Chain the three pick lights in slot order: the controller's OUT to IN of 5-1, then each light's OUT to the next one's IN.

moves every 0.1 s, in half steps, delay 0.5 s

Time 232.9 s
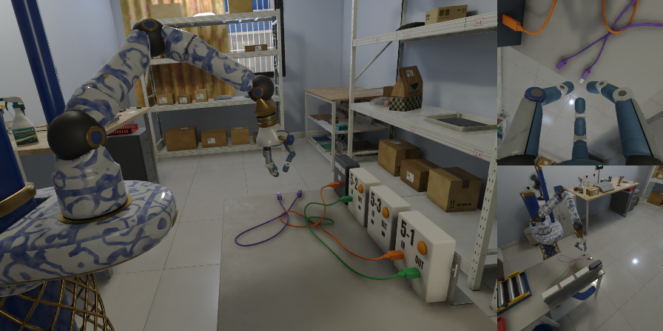C519 R518581471516598510401517498024t500480647i517510646m483510647e436481470

R487488495533552487500
R487488495535560485500
R487488493529562485500
R491490493523560488500e461480492
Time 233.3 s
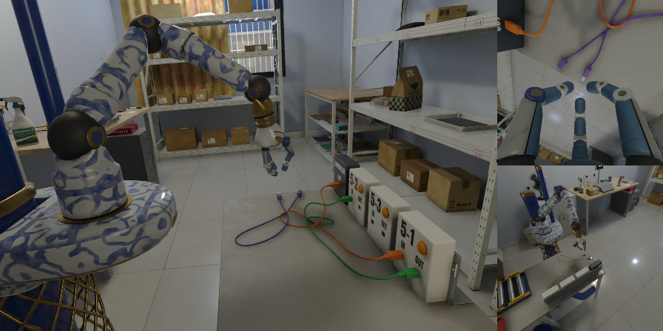C519 R517580470522596518403520513024t500480647i517510646m483510647e434477468

R492492497519558488500
R494494499515556487500
R498494496511556489500
R500496498509554489500
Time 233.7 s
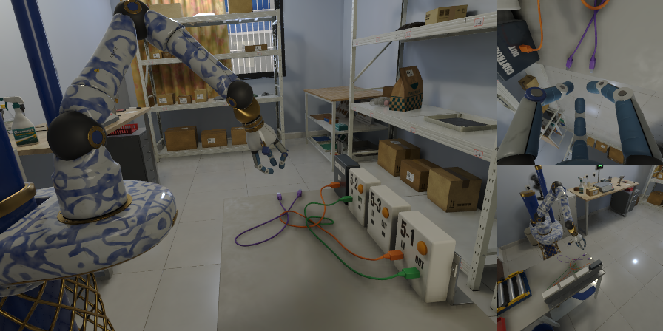C519 R515577469540587527419521555024t500480647i517510646m483510647e428469461

R502498498507554491500
R502500500505554491500
R506502499507556493500
R508506499510558495500
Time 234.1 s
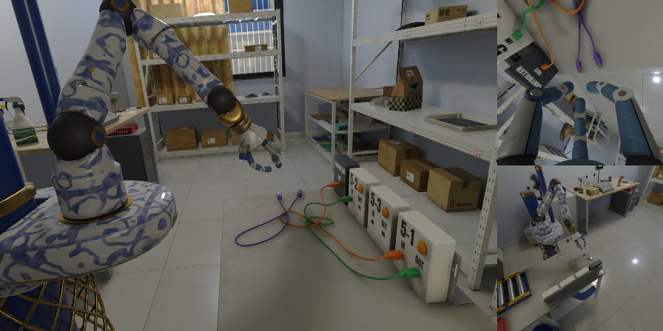C519 R513576468557581516450518585024t500480647i517510646m483510647e420468462

R510506497514558497500
R512506497518560500500
R514508499522564504500
R518510498527564507500
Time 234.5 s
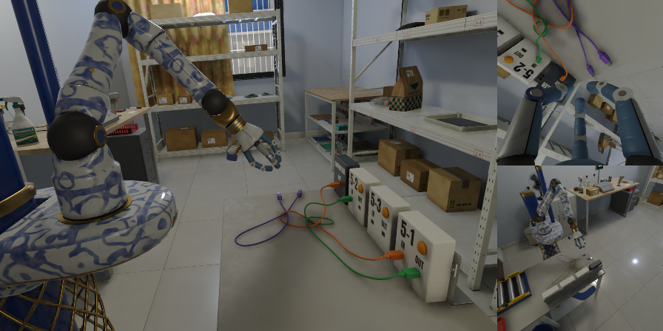C519 R514575467564577496489515598024t500480647i517510646m483510647e418469464

R522512496531566513500
R524512494538568516500
R525514494542568518500
R525516494544568522500
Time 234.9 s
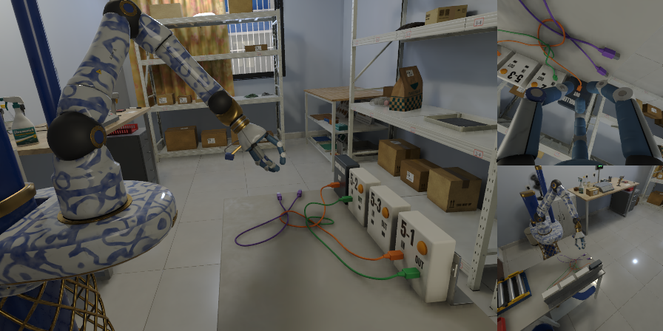C519 R516577466558579478533502594024t500480647i517510646m483510647e426470463

R527518491548566523500
R531520489551566525500
R531524489553564527500
R533526489555560529500
